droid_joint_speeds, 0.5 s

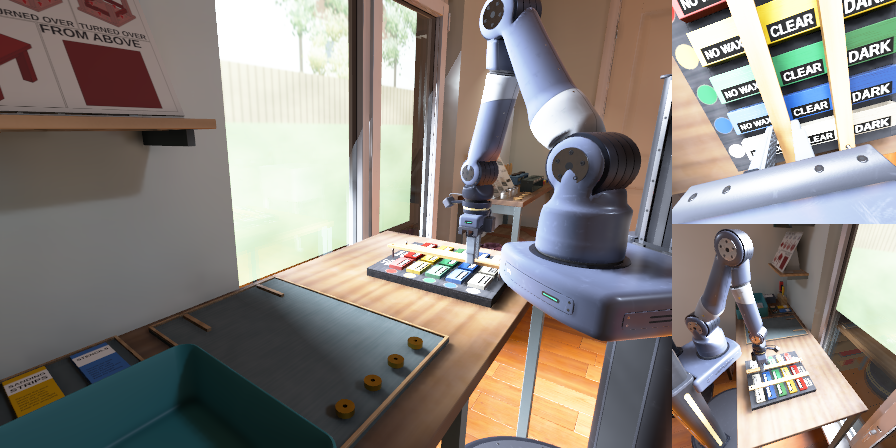R joints 73 40 126 0 14 -29, 135 -251 72, 0 0 -100, -70 -71 0, 23. Torso joints 578. Base. Camera 603 598 395, -12 -96 -24, -99 13 -1

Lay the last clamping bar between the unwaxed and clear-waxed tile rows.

[0.00, 0.06, -0.01, 0.00, -0.05, 0.00, 0.87, 0.000, 0.000, 0.000, 0.000]
